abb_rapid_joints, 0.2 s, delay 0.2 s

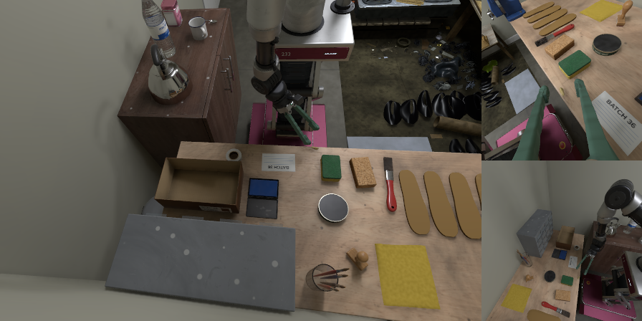R joints 16 56 -4 132 105 49 -11, 443 50 94, 30 63 -71, 90 -43 0, 55. Torso joints 294. Camera 967 -72 860, -46 -14 -88, -11 99 -10
MoveAbsJ [15.9,55.6,-3.7,132.2,104.8,49.3,-11.0], vmax, fine, tool0;
g_MoveTo 55.2;
Set_torso [294.0];

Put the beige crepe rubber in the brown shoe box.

MoveAbsJ [15.3,59.3,-3.9,130.6,107.2,49.3,-14.3], vmax, fine, tool0;
